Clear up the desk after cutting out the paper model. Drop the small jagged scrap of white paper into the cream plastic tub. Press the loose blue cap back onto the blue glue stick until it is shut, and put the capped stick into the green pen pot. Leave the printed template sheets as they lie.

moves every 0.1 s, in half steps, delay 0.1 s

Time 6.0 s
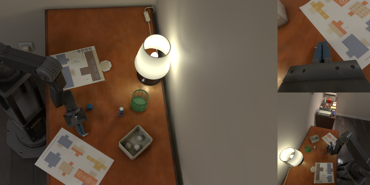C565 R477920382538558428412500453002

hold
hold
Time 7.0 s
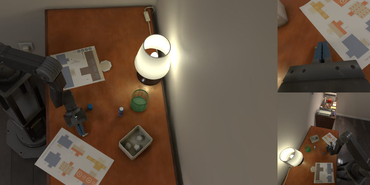C565 R477920382538558428412500453002

hold
hold
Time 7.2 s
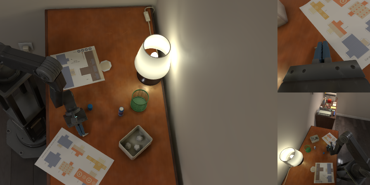C565 R477920382538558428412500453002

hold
hold
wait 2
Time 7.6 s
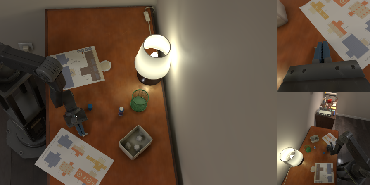C565 R477920382538558428412500453002

hold
hold
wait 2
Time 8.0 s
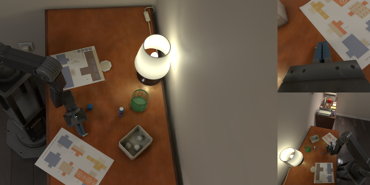C565 R477920382538558428412500453002

hold
hold
